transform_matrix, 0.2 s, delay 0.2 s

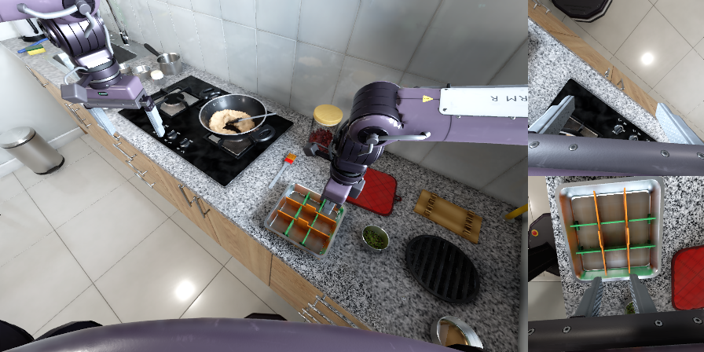R 427 -151 154, 1 0 -100, 87 -48 1, 36. L 515 331 301, 0 0 -100, 0 100 0, 110. Base. Camera 132 6 632, 62 3 -79, 5 -100 0
right matrix: 0.484 0.875 0.009 0.427 0.875 -0.484 -0.001 -0.151 0.004 0.009 -1.000 0.154; gripper: 0.036
left matrix: -1.000 0.000 -0.002 0.515 0.000 1.000 -0.003 0.331 0.002 -0.003 -1.000 0.301; gripper: 0.110
base: 0.000 0.000 0.000

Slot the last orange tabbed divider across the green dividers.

right matrix: 0.485 0.875 0.004 0.382 0.875 -0.485 -0.001 -0.179 0.001 0.004 -1.000 0.158
left matrix: -1.000 0.000 -0.002 0.515 0.000 1.000 -0.001 0.329 0.002 -0.001 -1.000 0.302
